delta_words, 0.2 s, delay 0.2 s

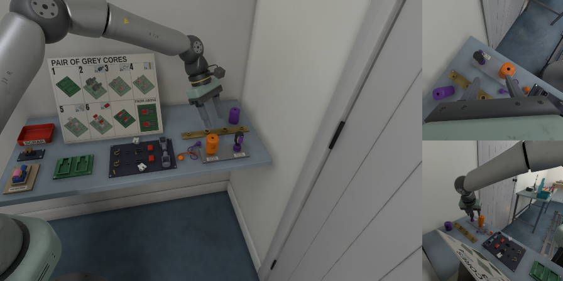R 36 497 667, 36 89 -29, -61 -1 -79, 58. Base. Camera 617, 3 66 75, 100 -5 0

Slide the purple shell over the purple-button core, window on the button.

R right 37 down 19 away 76 tipaway 1 ccw 21 tipleft 1 B500500500
